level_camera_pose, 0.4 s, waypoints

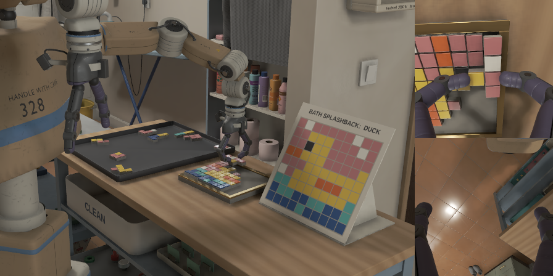R -208 330 1016, 0 100 0, 25 0 97, 126, tips 0 -74 146, 0 74 147. L 91 648 1728, 1 100 0, 75 0 66, 32, tips 0 26 130, 0 -23 131. Base. Camera 688, 0 32 95, 100 -1 0
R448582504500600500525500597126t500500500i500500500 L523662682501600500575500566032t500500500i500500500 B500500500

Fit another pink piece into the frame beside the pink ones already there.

R448583504 L523663682500600500575500566017t500494498i500509497
